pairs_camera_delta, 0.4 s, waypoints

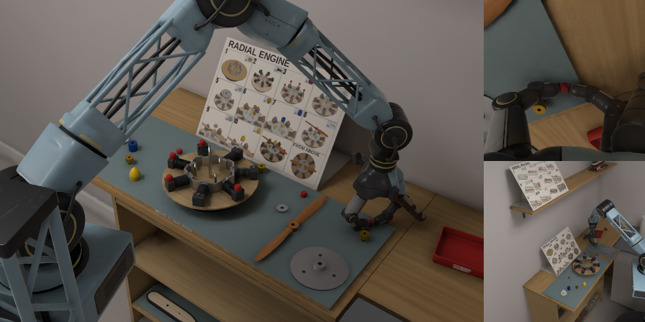R 311 152 1382, -1 81 58, 93 -21 31, 17, tips 0 -21 158, 30 124 157, 0 19 160, -30 122 159. Base. Camera 1844, 1 -81 -59

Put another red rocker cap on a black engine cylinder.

position x=-1 y=+1 z=+2 rotation rx=+0.1 ry=+0.0 rz=-0.1 grip=-5 thumb thumb_x=+0 thumb_y=+1 thumb_z=-1 index index_x=+0 index_y=-4 index_z=+3 middle middle_x=+0 middle_y=-5 middle_z=-1 | base forward=+0 left=+0 turn_left=+0.0
